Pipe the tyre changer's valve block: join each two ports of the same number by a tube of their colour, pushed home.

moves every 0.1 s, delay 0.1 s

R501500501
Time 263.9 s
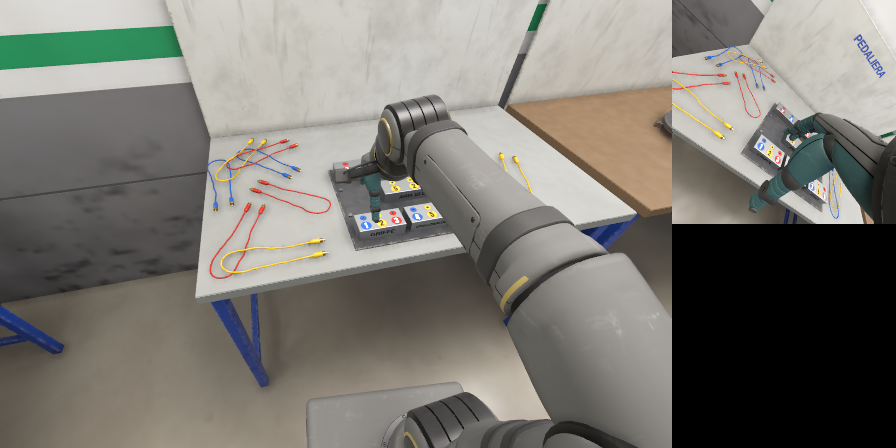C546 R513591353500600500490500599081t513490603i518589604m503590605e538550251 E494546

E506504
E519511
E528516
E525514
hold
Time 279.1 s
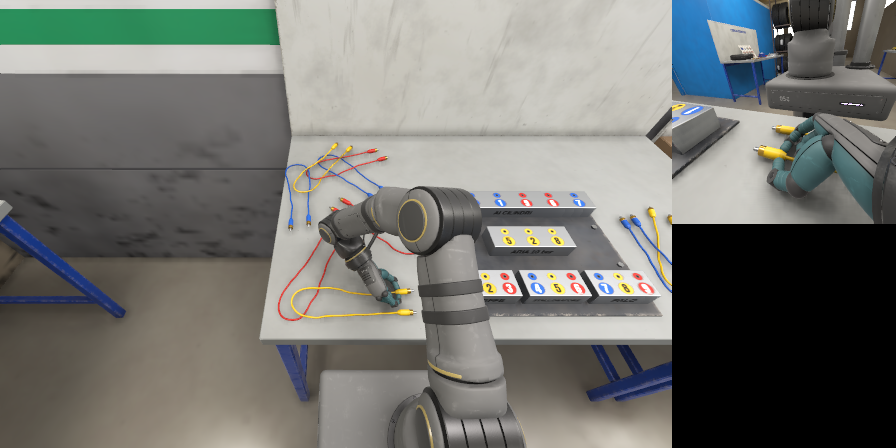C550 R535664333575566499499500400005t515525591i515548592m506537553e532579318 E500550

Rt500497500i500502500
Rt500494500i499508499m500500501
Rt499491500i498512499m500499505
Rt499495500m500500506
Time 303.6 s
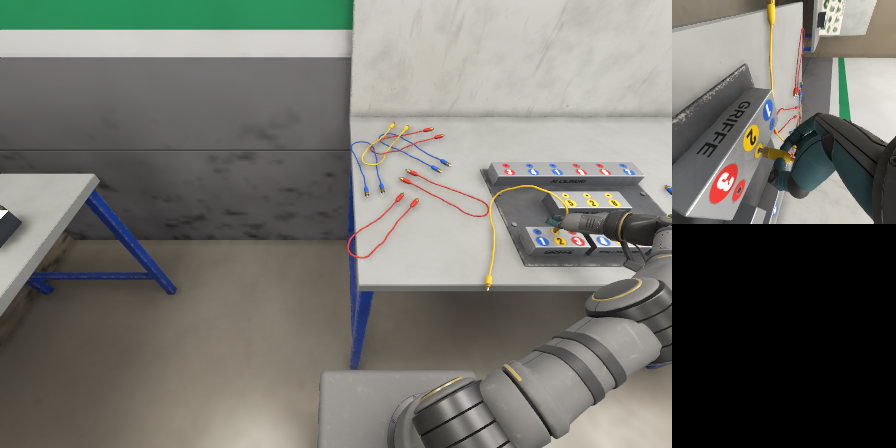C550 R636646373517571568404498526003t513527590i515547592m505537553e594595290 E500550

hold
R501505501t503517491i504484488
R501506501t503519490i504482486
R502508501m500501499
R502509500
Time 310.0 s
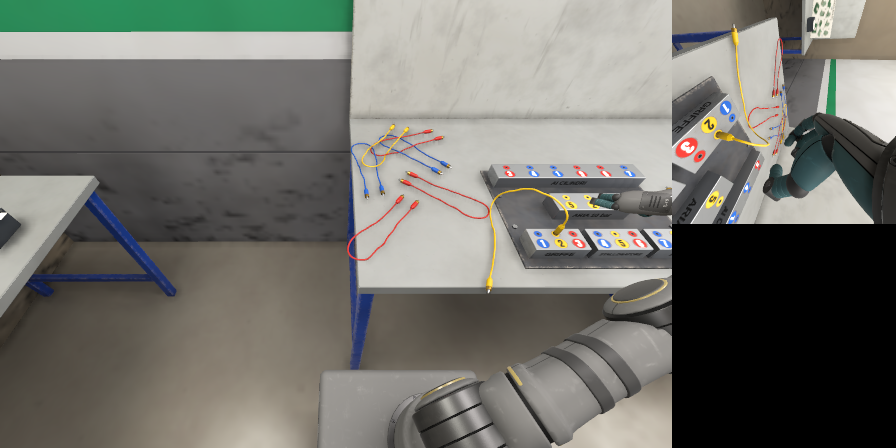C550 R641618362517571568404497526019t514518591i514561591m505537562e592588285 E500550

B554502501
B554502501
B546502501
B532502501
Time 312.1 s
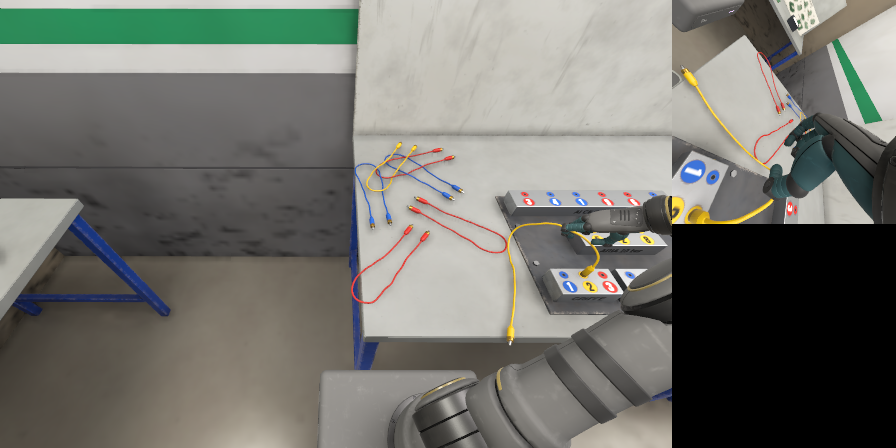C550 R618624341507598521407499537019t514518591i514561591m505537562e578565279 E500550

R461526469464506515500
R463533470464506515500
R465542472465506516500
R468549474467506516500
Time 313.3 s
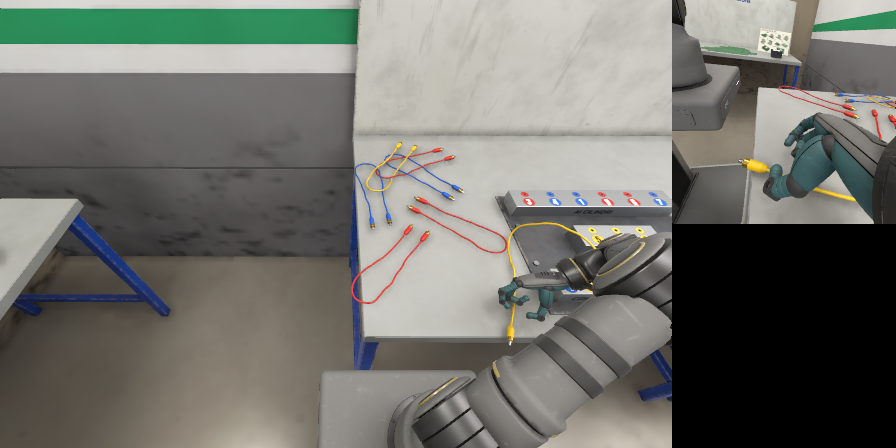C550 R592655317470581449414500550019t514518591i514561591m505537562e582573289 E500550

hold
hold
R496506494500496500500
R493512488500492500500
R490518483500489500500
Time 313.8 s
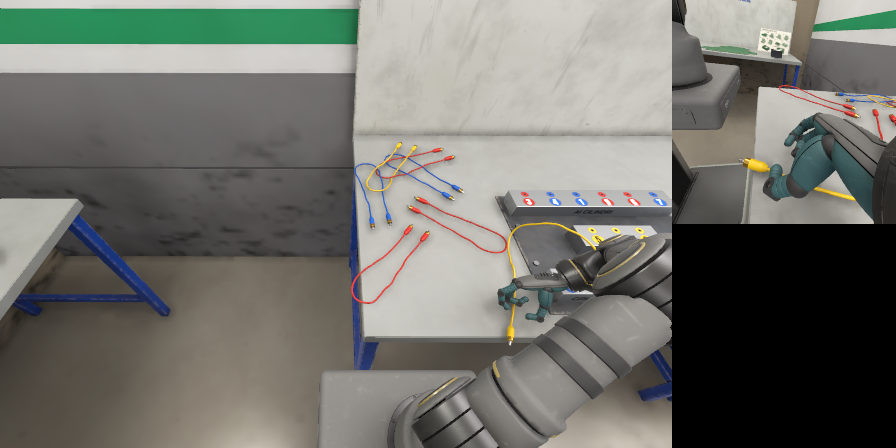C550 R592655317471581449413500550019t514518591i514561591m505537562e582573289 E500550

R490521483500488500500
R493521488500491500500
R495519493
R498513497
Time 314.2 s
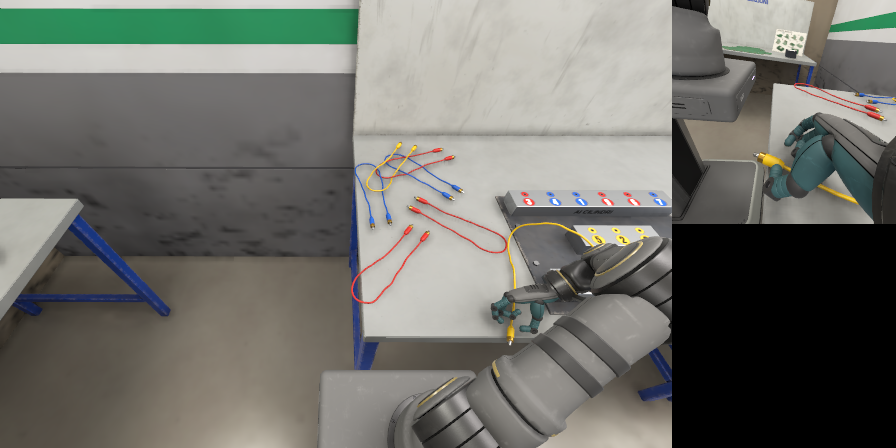C550 R589661312477581446408500540019t514518591i514561591m505537562e582574289 E500550

R499507499
hold
Rt500503500i500497500
Rt500505500i500495500
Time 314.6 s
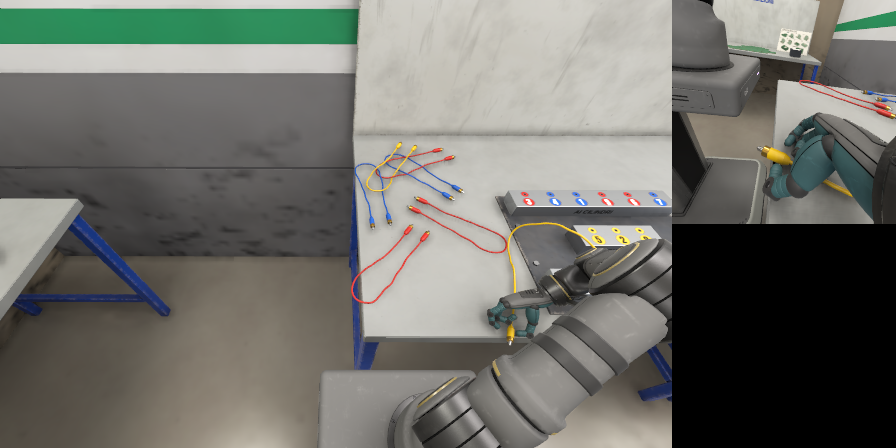C550 R589664311478581446407500538019t514518590i514561591m505537562e583575290 E500550

hold
Ri500495500
Rt500502500i501495500
Rt500502500
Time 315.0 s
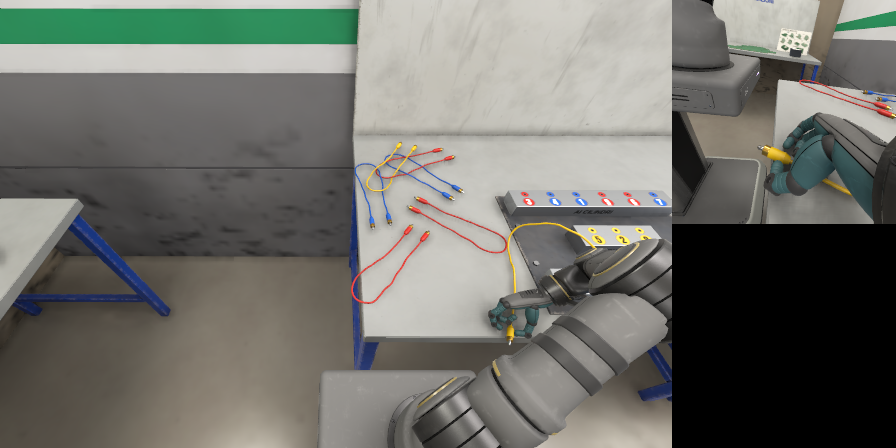C550 R589664311478581446407500538011t515522590i514555591m505537562e583575290 E500550

Rt500502500i501495500
Rt500503500i500495500
Rt499503500
Rt499504500i500495500
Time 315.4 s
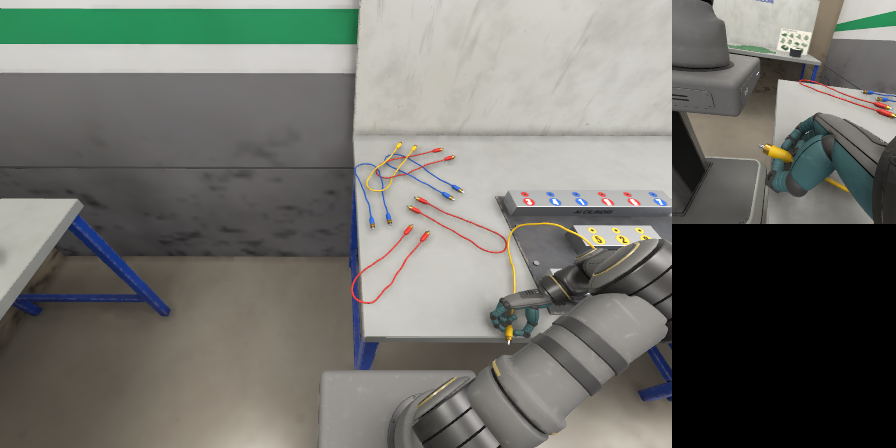C550 R589664311478581446407500538006t515525590i515549591m505537562e583575290 E500550

Rt499499500i500499500
Rt500504498i501496498m500500499
Rt501508496i502492495m500500497
Rt501510496i502491495
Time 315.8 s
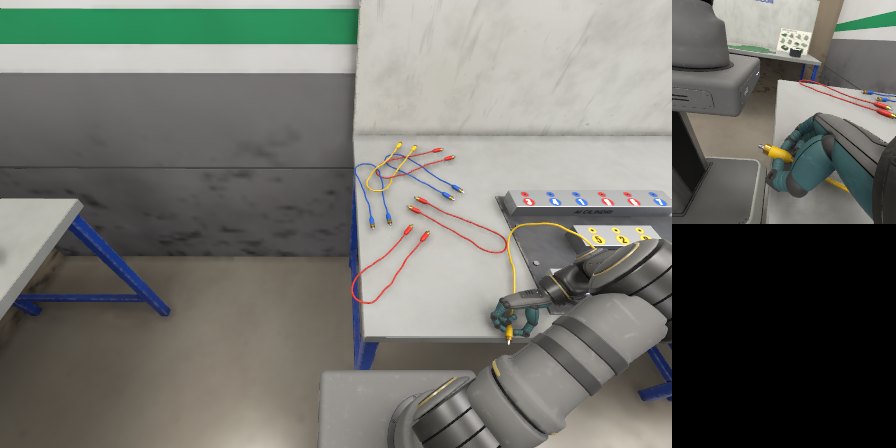C550 R589664311478581446407500538004t515526590i515548591m505537562e583575290 E500550

R500498501t501506498i501494497m500500497
R500490501t500504499i500495498m500500497
R500479501
R500468500t500505498m500500497
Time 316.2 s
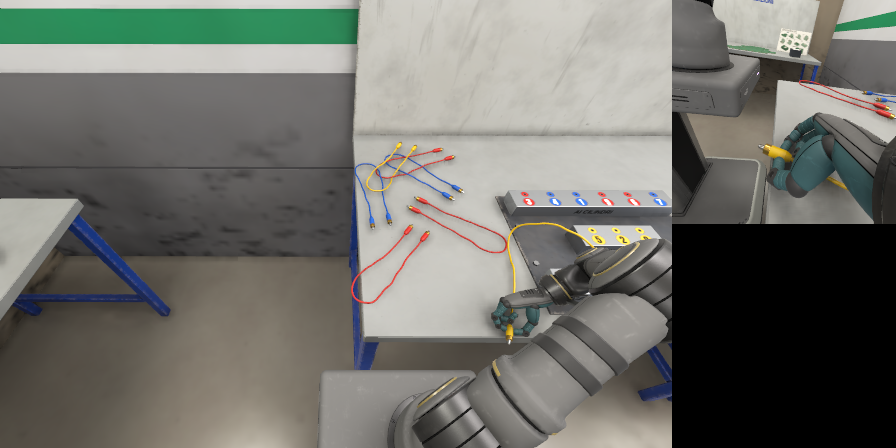C550 R589663311478581446407500538003t515526590i516548591m505537558e583575290 E500550

R500462500
R500469500
Rm500500498
hold
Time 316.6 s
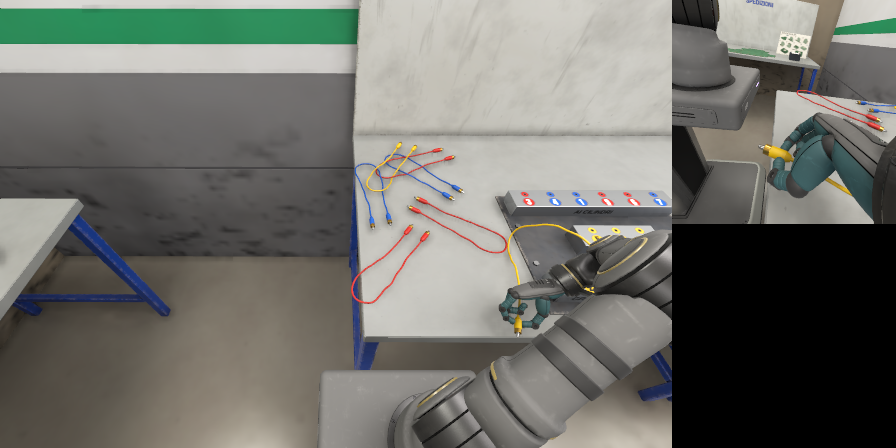C550 R589653311478581446407500538003t515526590i515548591m505537556e579570288 E500550

R500497500
Rm500501498
hold
R500497501
R504486503501501499500
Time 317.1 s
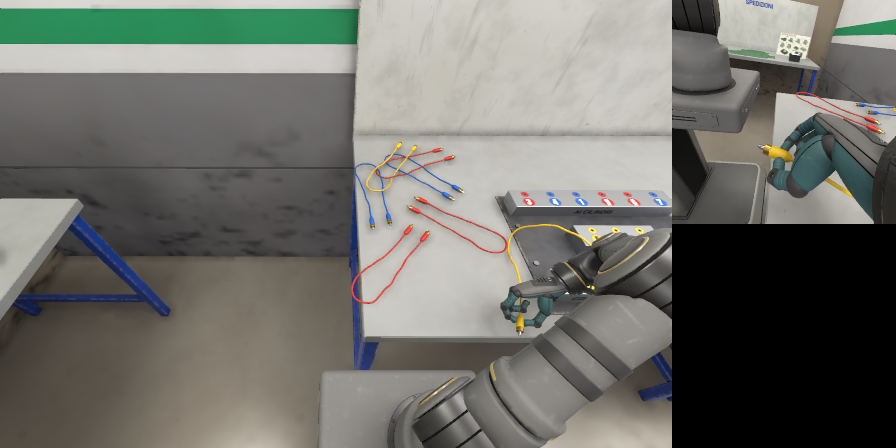C550 R589652311478581446407500538004t515526590i515548591m505538553e579569287 E500550

R509471507504503498500
R521457513509508495500
R532448520515514492500
R542448526520518489500
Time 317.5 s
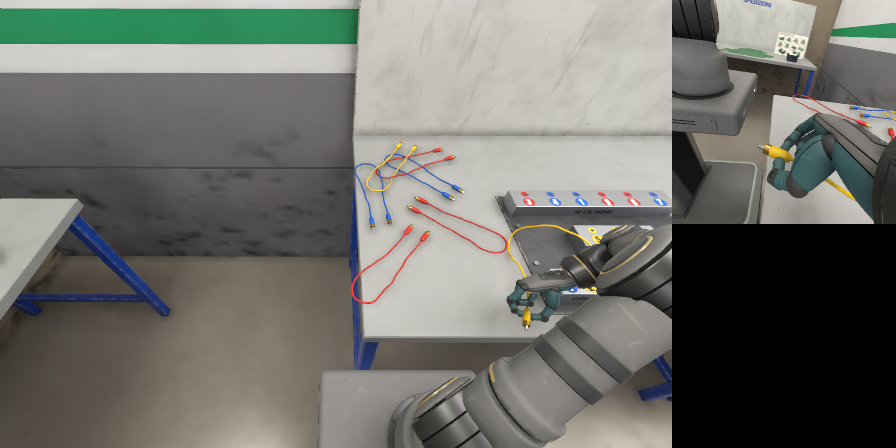C550 R591646313478583449409500540004t515526590i515548591m505538553e577566285 E500550

R548452531523521486500t501506498i501494497
R551461533524522484500t501507497i502493496
R553471534524523482500t501508497i502492496
R552481534523523480500t501509496i502491495
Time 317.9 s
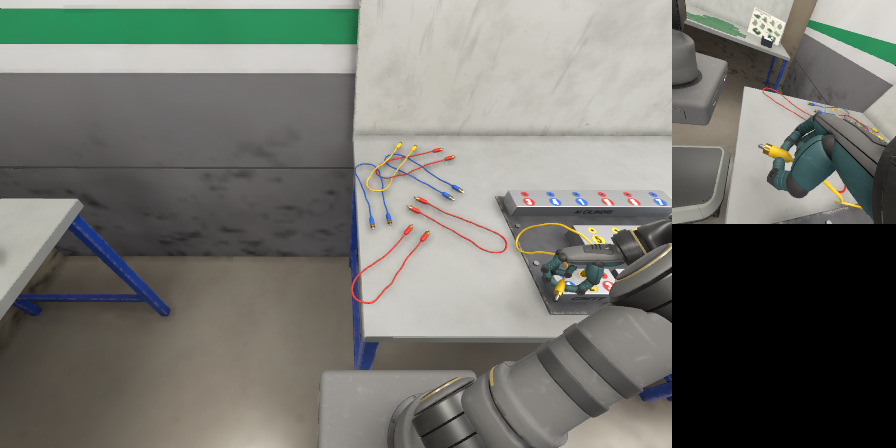C550 R607630324483596476421501561004t515526590i516547591m505538553e575563279 E500550

R552488534522523478500t501510495i501490494
R551494535521523477500t501512495i500489494
R550497535520523476500t502511495
R549500535518524475500
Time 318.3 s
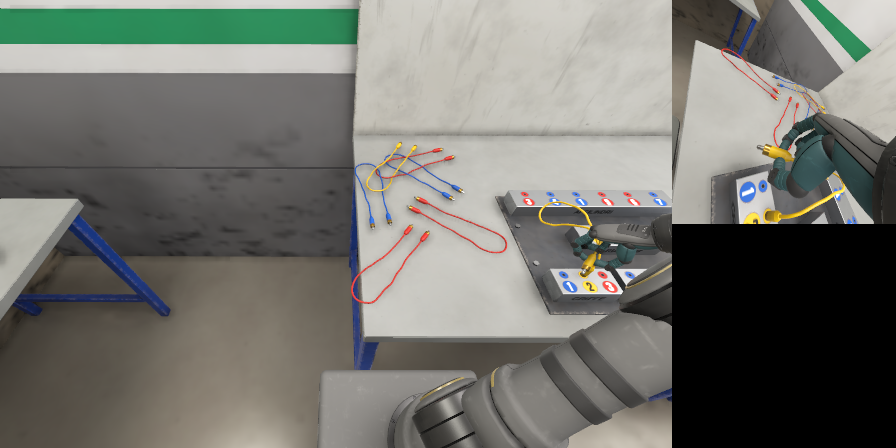C550 R622626333500600498435501576003t514527590i517547591m505538553e575562278 E500550

R549501535516524473500
R549501536515524472500
R550502538513523471500
R551502540511523471500
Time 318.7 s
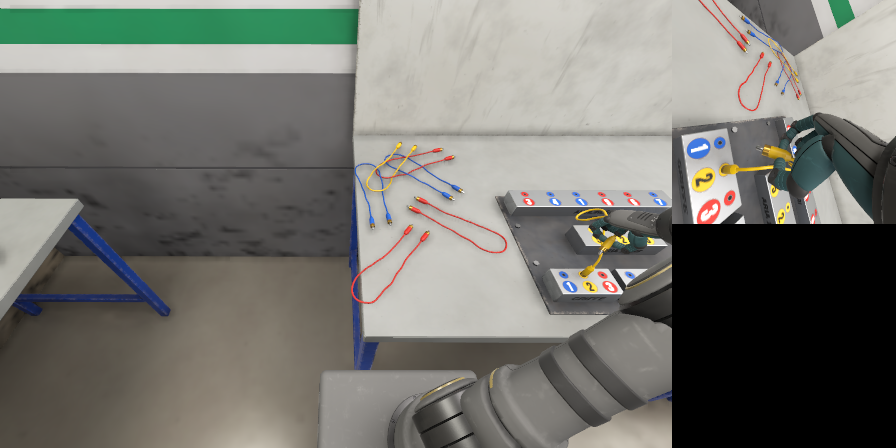C550 R638626344528595513457501590003t514527590i519547592m505538553e574561277 E500550

R553503541509523470500
R557504544507524470500
R560507546505523470500t503512494
R561513546504521473500
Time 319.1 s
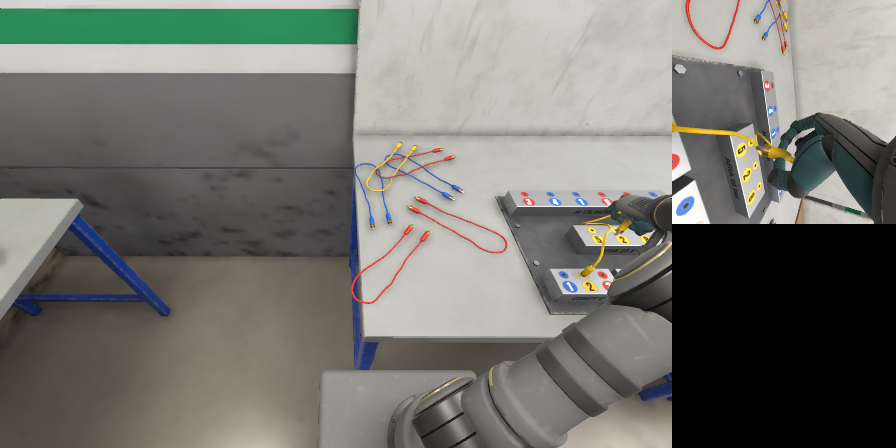C550 R655626356558581512480500598003t514527590i519547592m505538553e575564282 E500550

R556520544502517477500
R543530535501511484500
R527539526
R514541515t504512495i499489493
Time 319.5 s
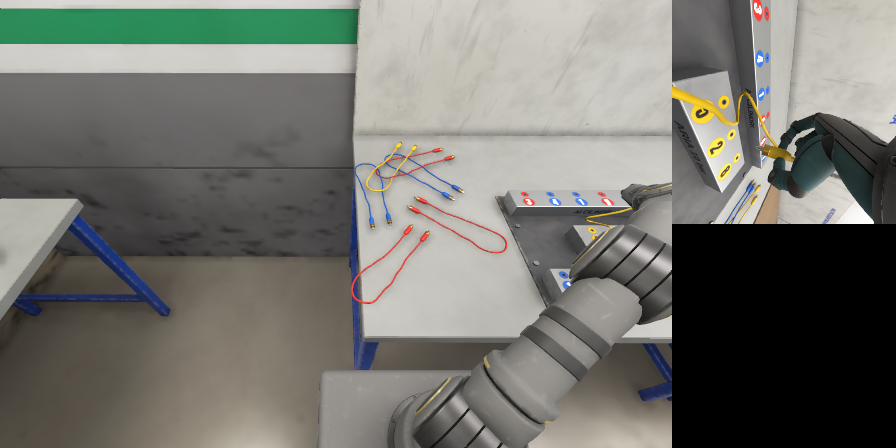C550 R674630368577564500500500600003t514527590i519547592m505538553e580578296 E500550

R506537507
R502525503t504510496i499491494
R500514501t503506498i500494497
R500506500500500499500t502505498i500496498
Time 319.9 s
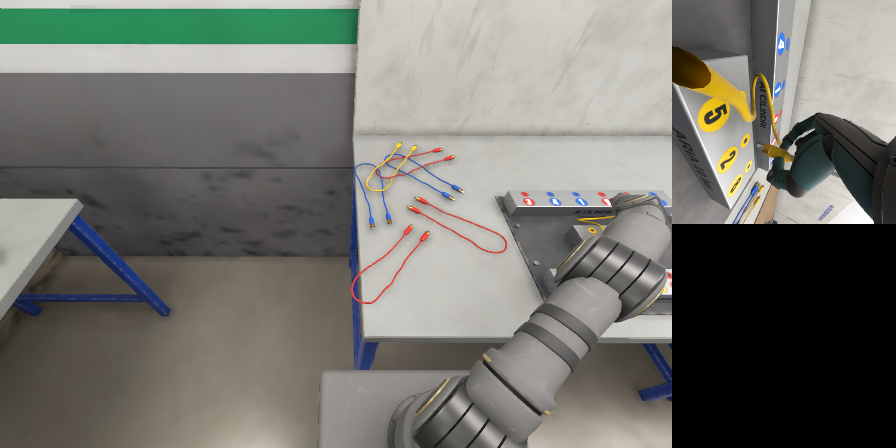C550 R678641372579561499502500600003t516527590i517547592m505538553e583587300 E500550

Rt500505498
Ri500495497
hold
R499500501
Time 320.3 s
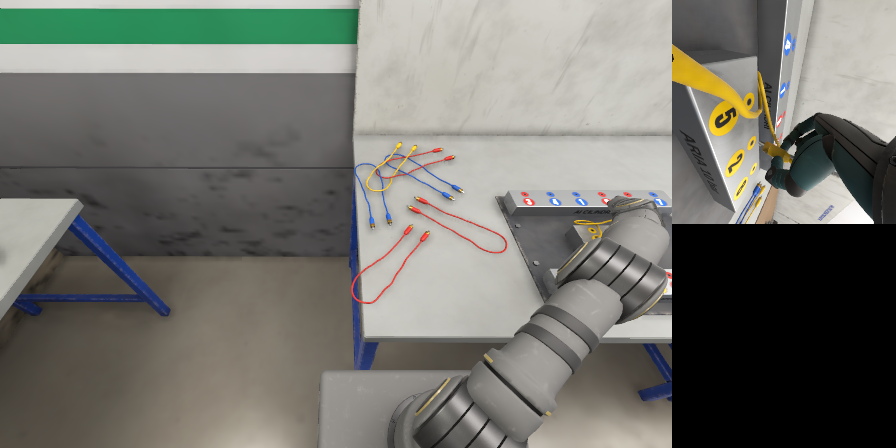C550 R678643372580561498502500600004t517526590i516547592m505538553e584588300 E500550

R499501501498500497500
R499502501496500494500
R499504501494500492500
R499504501493500492500
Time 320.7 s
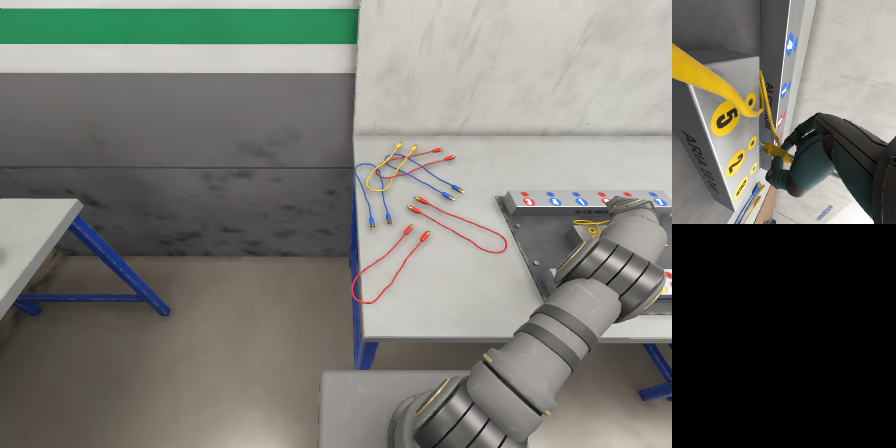C550 R678643372581559498502501600004t517526590i515547592m505538553e583588300 E500550

R500504501495500494500
R500504500t500506498
R500504500t500507497i501493496
R500504499t499509496i502491495
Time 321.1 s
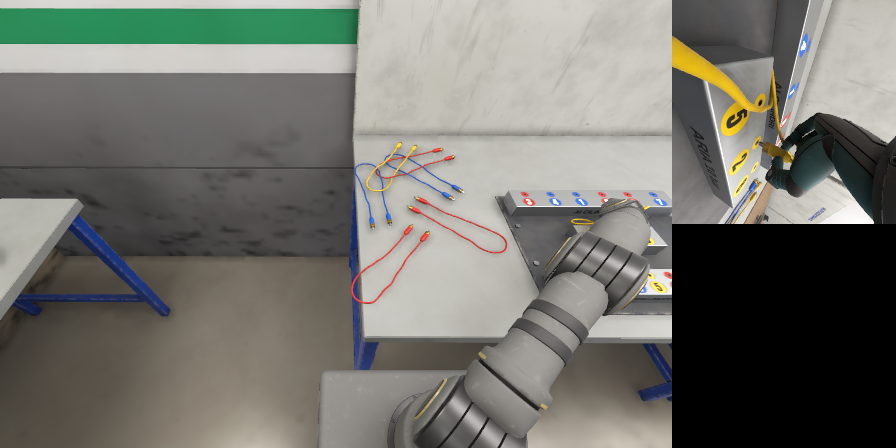C550 R678645372585553494502507600004t516526590i515547592m505538553e582589303 E500550

R500504500t499510496i502490495
R500504500t500511495i502489494
R500504500t500512494i501488493
hold
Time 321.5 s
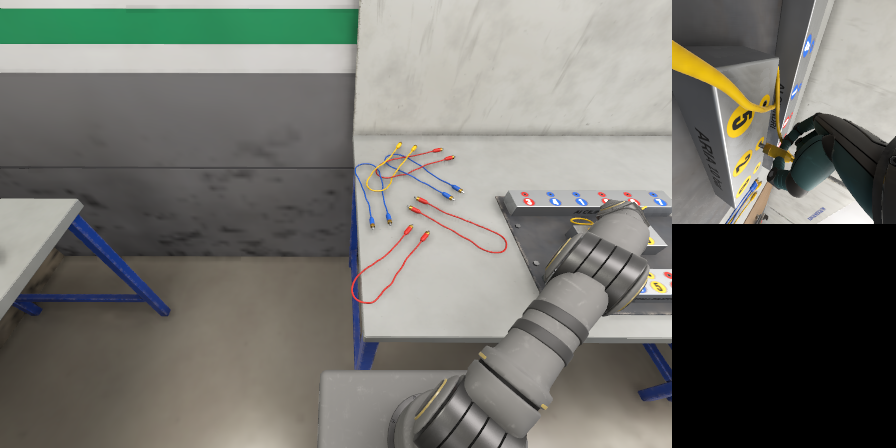C550 R678645372585553494502507600003t515527590i517547592m505538553e582589303 E500550

hold
hold
R500499500
R500496501
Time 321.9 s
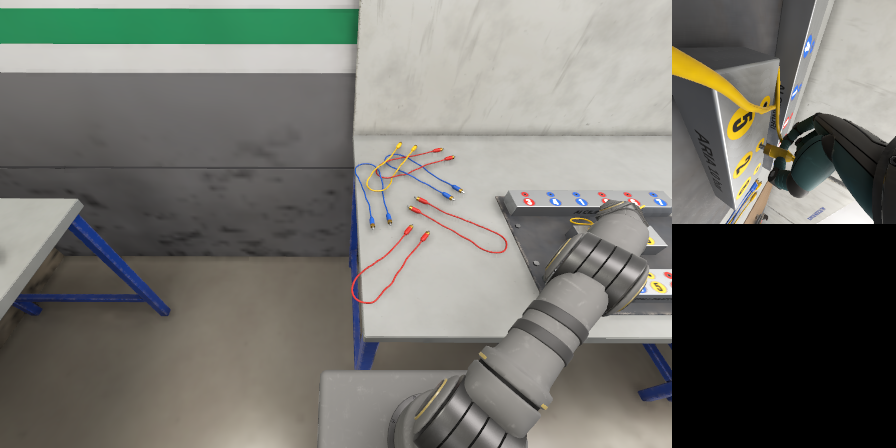C550 R678646372585553494502507600003t514527590i517547592m505538553e582589303 E500550

R500496500504500500500
R500497499508500499500
R500498498512500499500t501510496i500489494
R500498499512499499500t501507498i500493496
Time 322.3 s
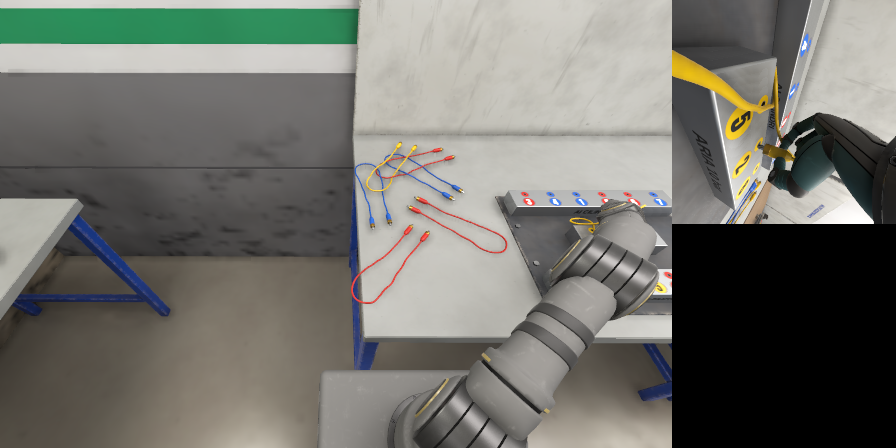C550 R678645372585553496503503600003t514527590i517547592m505538553e583588301 E500550

R501498500510499499500t501508497i499491495
R501500500t501509496i498490494
R501502500t502511495i501489494
R500503500t502507497i502492496
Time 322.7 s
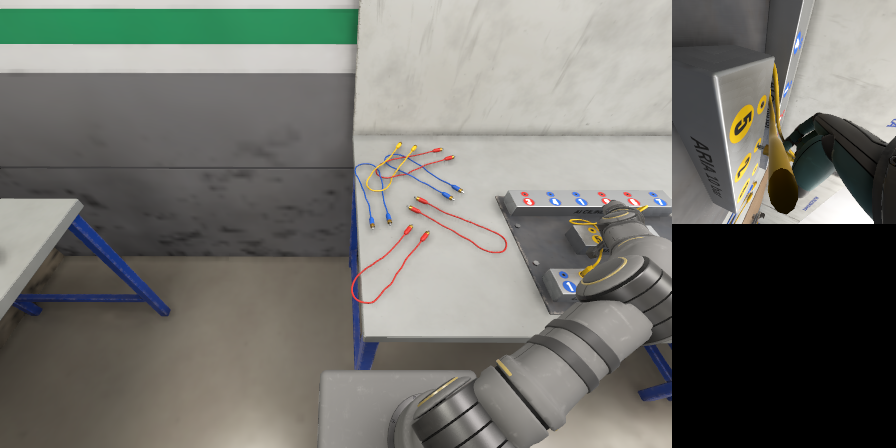C550 R678645372585552502502493600003t514527590i515547592m505538553e589589293 E500550

R500504500t501506498i501494497
R500505500
Ri501493496
Rt502508497i502492496
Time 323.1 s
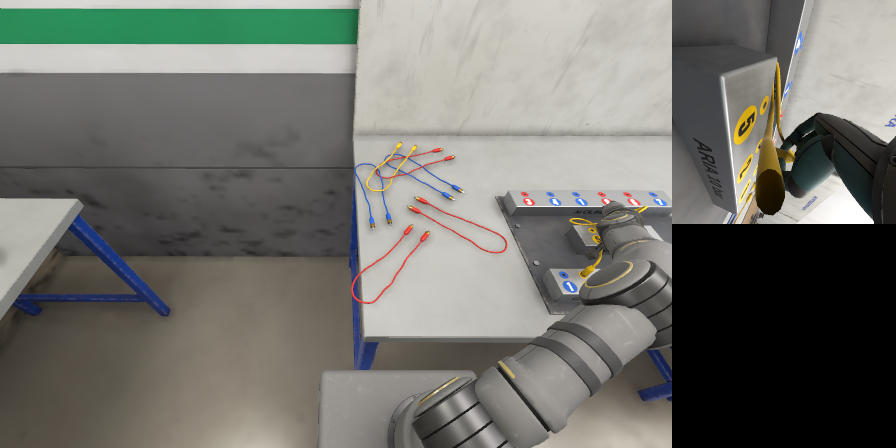C550 R678646372585552502502492600003t513527590i515547592m505538553e590589293 E500550

Rt503509496i502490495
Rt503510495i502489494
Rt503511495
Rt503512495i502488493
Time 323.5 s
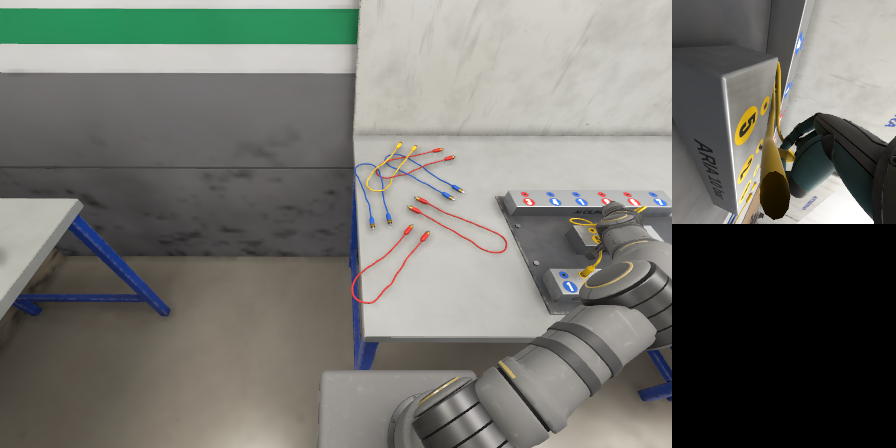C550 R678646372585552502502492600003t513527590i516547592m505538553e590589292 E500550

R500504500499500501500
R501504500498500505500
R501504500497499511500
R501504500496499515500
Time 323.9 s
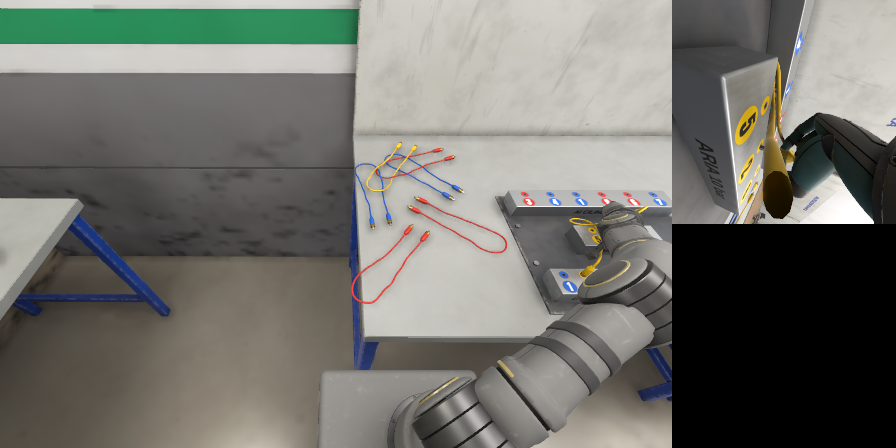C550 R678646372584554502502493600003t513527590i515547592m505538553e590589293 E500550

R501503500496499518500
R501503500495498518500
R501502501495498518500
hold
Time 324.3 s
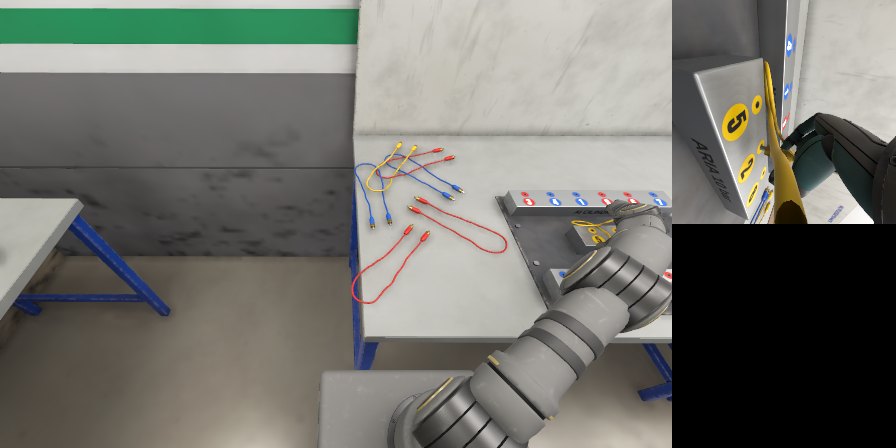C550 R678647372574568501502497600003t513527590i515547592m505538553e587590298 E500550

hold
hold
R499502500499500502500
hold
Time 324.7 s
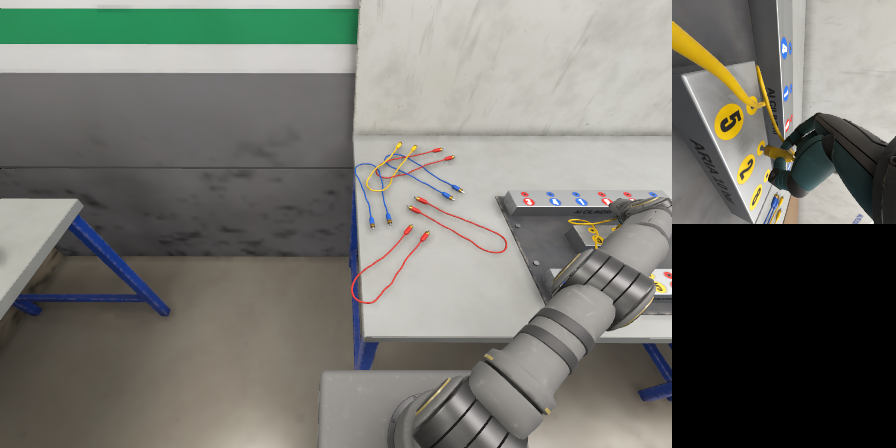C550 R678647372568574500501500600003t514527590i515547592m505538553e587595300 E500550

hold
hold
R498504499500500500500t502514493i503486491
R497506499t503518490i504482488
R496508498t503519489i504482487
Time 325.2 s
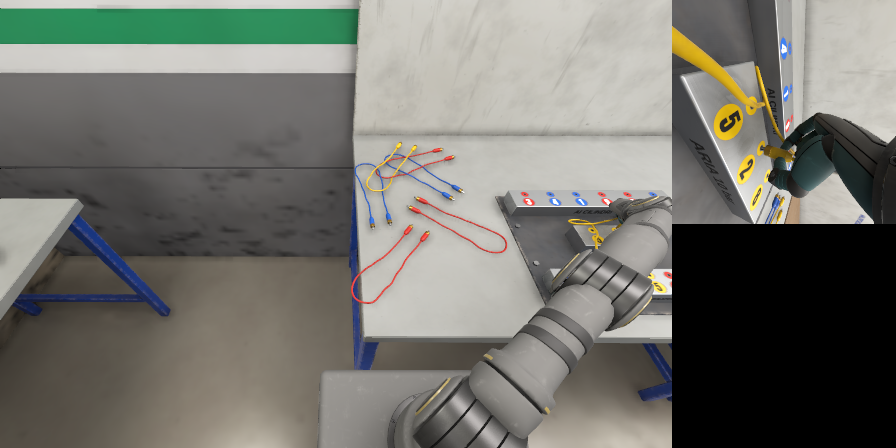C550 R678647372567574500501500600003t514527590i515547592m505538553e587595300 E500550

R496509498
R496508497
hold
hold
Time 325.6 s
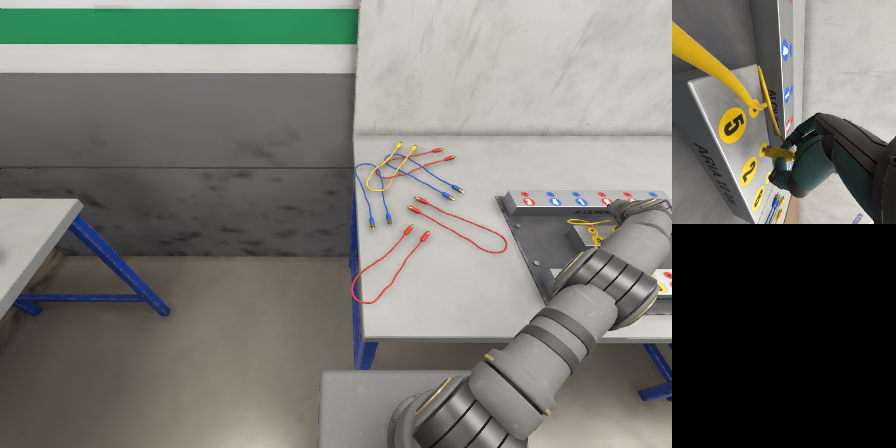C550 R677647372568574500501499600002t513528590i515548592m505538553e587593300 E500550

hold
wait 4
R500507498t505521487i506478483
R501509498t506526481i507474476
R501510498t506527480i507473475
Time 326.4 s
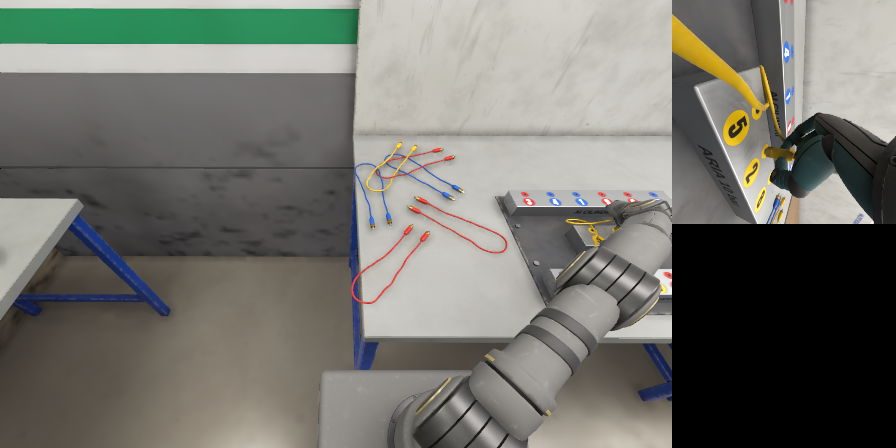C550 R677648372568574500501499600002t513529590i515548592m505538553e587593300 E500550

R501512497
R501512497
hold
hold
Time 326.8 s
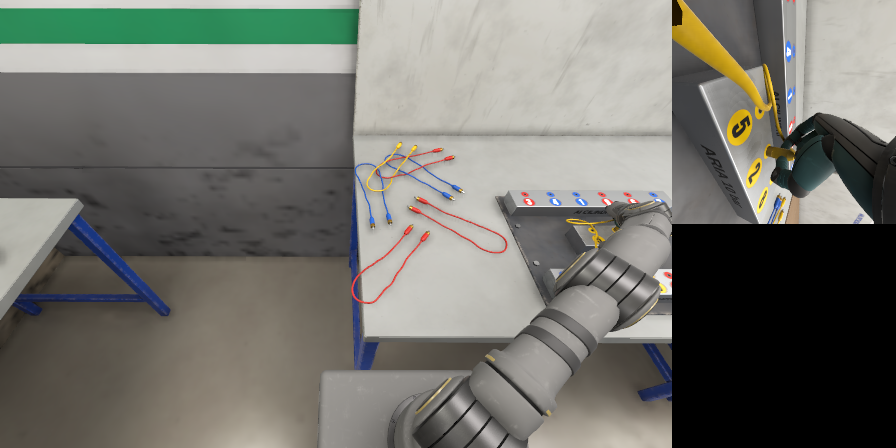C550 R677649371568574500501499600001t512530589i515550593m505538553e587594300 E500550

R500504500499500500500
R500500501500500500500i507472476
Rt505519489i505478483m500499502
R500499501t502503498i501496495m500498506
Rt501490501i499510499m500500507
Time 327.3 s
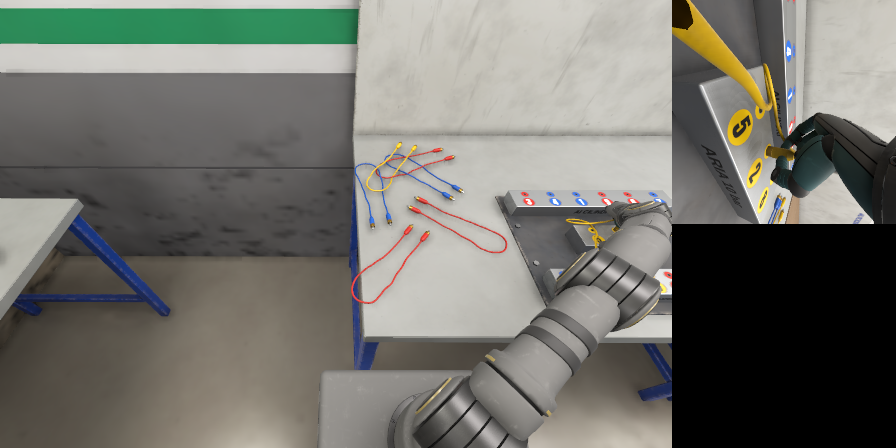C550 R677649372568574500501498600001t513529590i515549592m505537555e587593300 E500550

Rt501488501i498512499m500501507
R499500501t501486502i498513500m500501507
Rt500493500i499506500m499500507
Rt500498500i500501500
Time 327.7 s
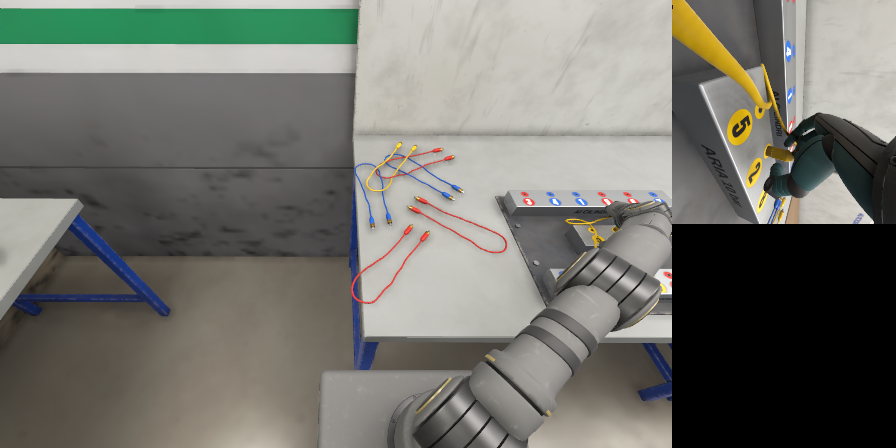C550 R677648372568574500501499600019t514518591i514561591m506537561e587593300 E500550

Rm499501505
R498499501t500501500e495497503
R495496501t500501500
R489490501
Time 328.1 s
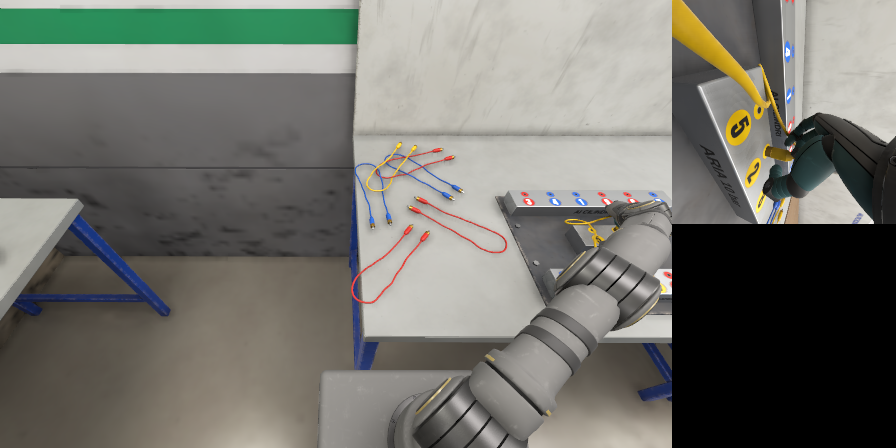C550 R677648372568574501501498600019t514517591i514561591m505536564e587593300 E500550

R486481500
R482470500m501500499
R482460500
R485453500m500500498
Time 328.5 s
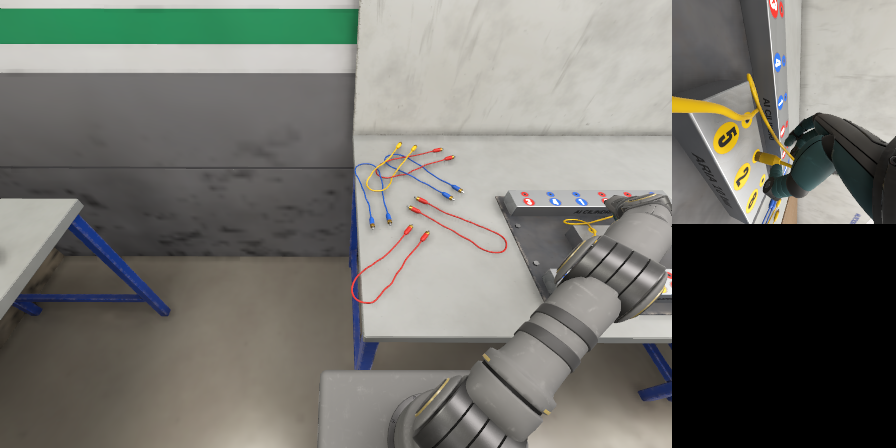C550 R673642372568574500501499600019t514518591i514561591m505537565e583587300 E500550

R488451500m500500497
R492453499
R494459500
R496471500
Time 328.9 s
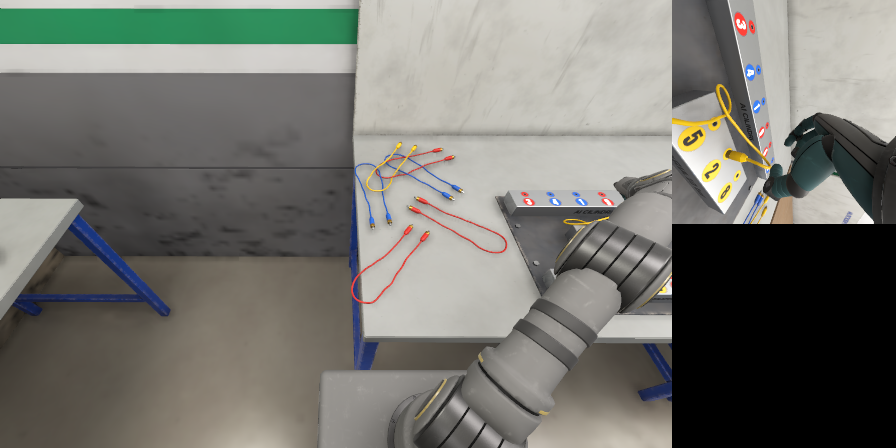C550 R669628372568574500501499600018t514518591i514561591m505537562e578578299 E500550

hold
hold
hold
hold
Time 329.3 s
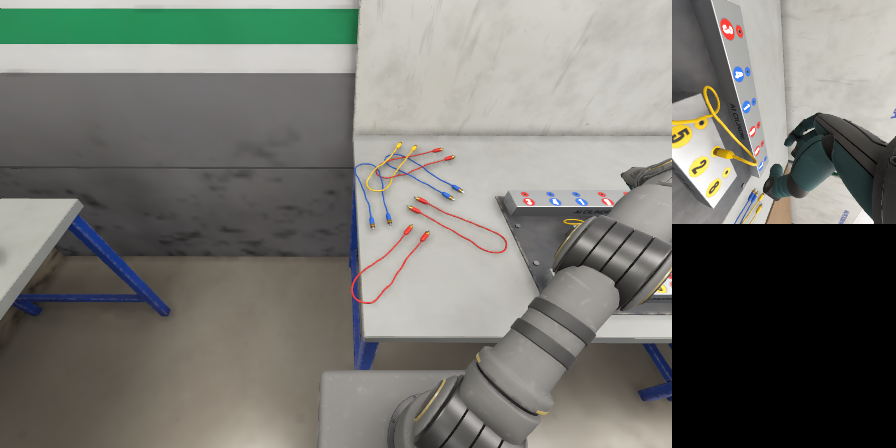C550 R668622372568574500501499600018t514518591i514561591m505537562e576576299 E500550

hold
R500486500t501505500i501495500
R500474500
R500463500t500502500i500499500
R500464500t500502499i500498499
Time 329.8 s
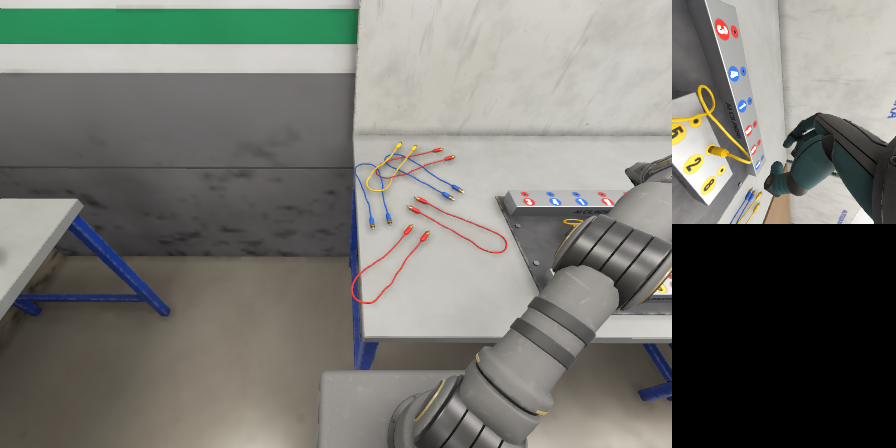C550 R668618372568574500501499600013t514522591i515557591m505537562e576576299 E500550

R500473500t500499500i500499500
Rt500498500
Rt500502499i500496499m500500499
Rt500501500i500499500m500499500
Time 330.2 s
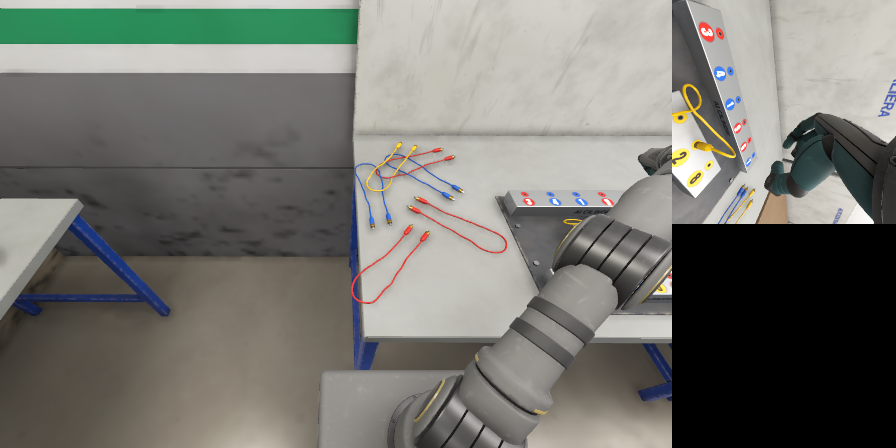C550 R668610372567574500501499600013t514521590i515556591m505537562e576575299 E500550

Rt500504499i500497499m500500499
Rt500500501i500501501m500500501
B499500500
B491500500
B476500500
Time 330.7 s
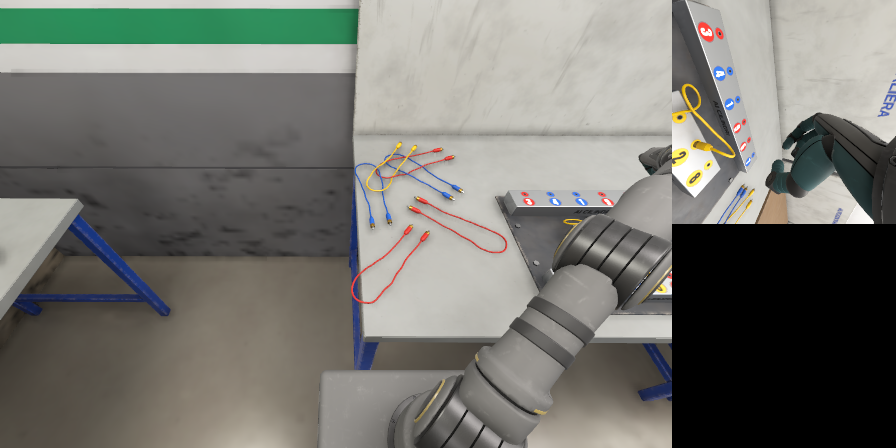C550 R668610371568574500501499600010t514523591i515555592m505537562e576575299 E500550

B459500500
B448500500
B445500500
B450500500
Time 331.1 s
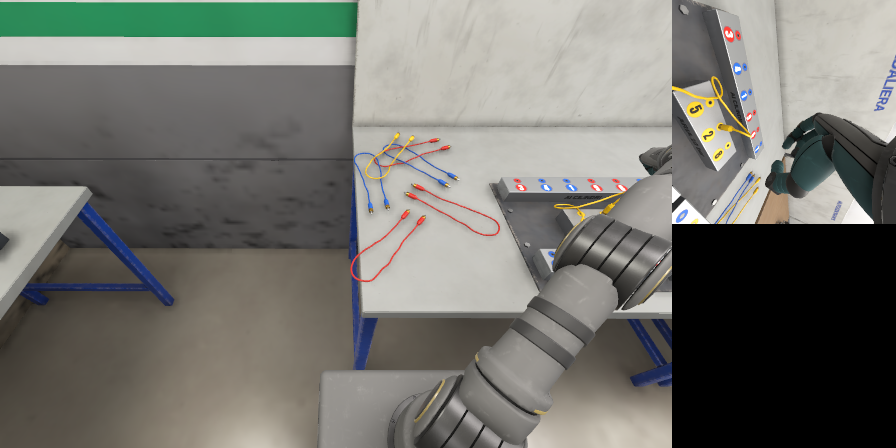C550 R668610371568574500501499600011t514523591i515555592m505537562e576575302 E500550

R499500502 B461500500
B477500500
hold
hold
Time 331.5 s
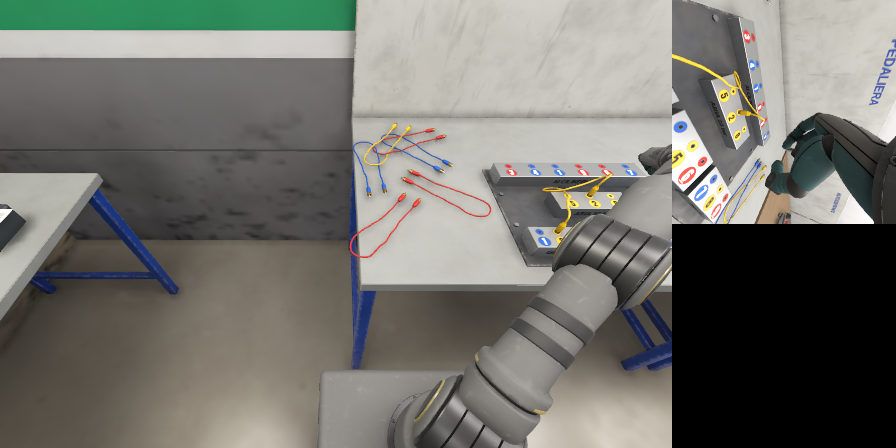C550 R668609372568574501501498600011t514523591i515555592m505537562e576575301 E500550

hold
hold
hold
hold
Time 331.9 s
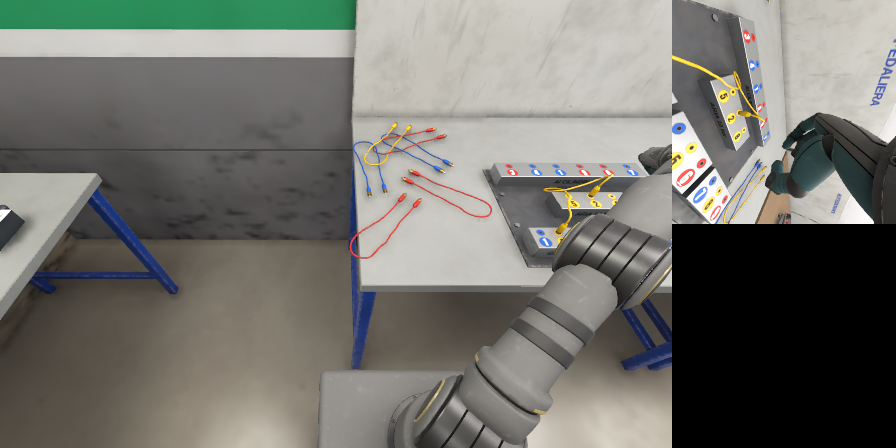C550 R668610372568574500501499600011t514523591i515555592m505537562e576575299 E500550

hold
R486499505500498500500
R471499510500496501500
R451499516500492501500
R438499520499489502500
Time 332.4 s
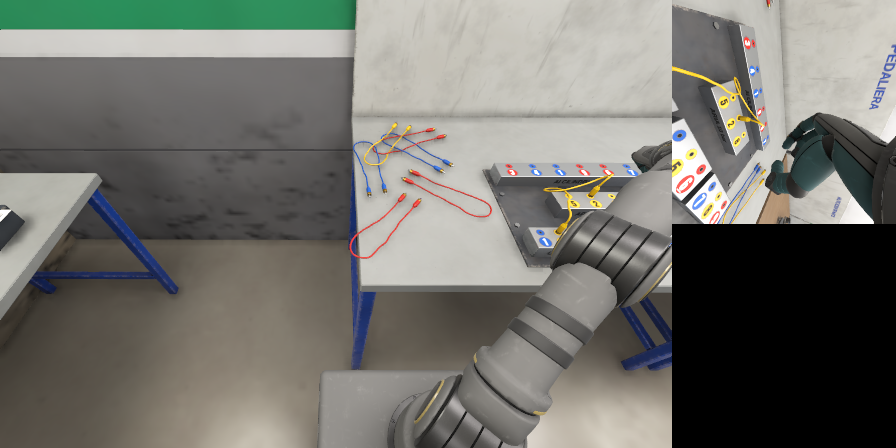C550 R664610373567574502499499600011t514523591i515555592m505537562e574573299 E500550

R429500523499486503500
R424500525499484503500
R422503525499482504500
R422508525499481504500
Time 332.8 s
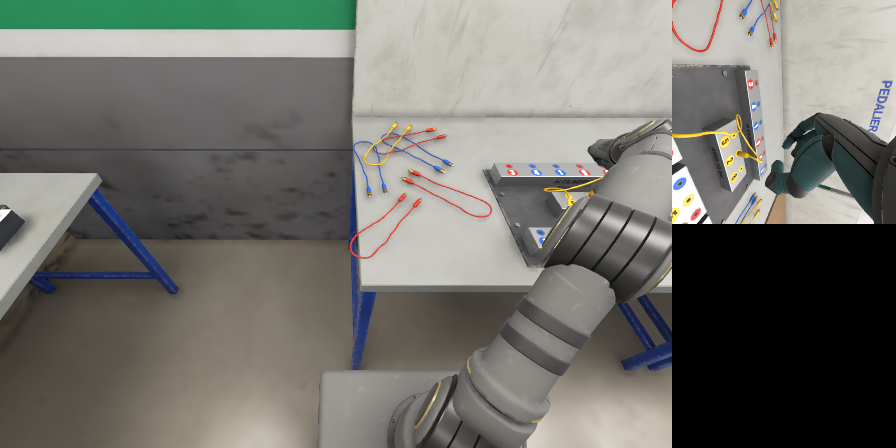C550 R643610381565575511484499599011t514523591i515555592m505537562e565564296 E500550

R426520524498481504500
R432533522498481504500
R443549519498481503500
R453560515498482503500
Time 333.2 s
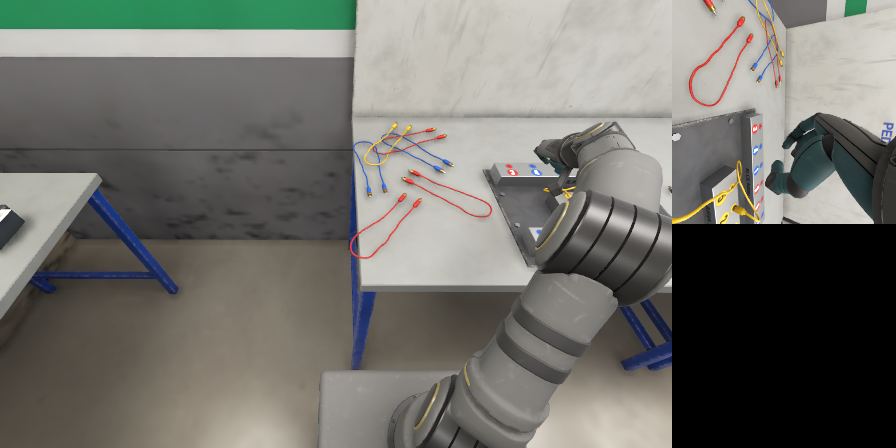C550 R618618389558578523463500593011t514523591i515556592m505537562e560560293 E500550

R463568511498483503500
R471569509499485503500
R479564507499488502500
R484556505499491502500e528524507
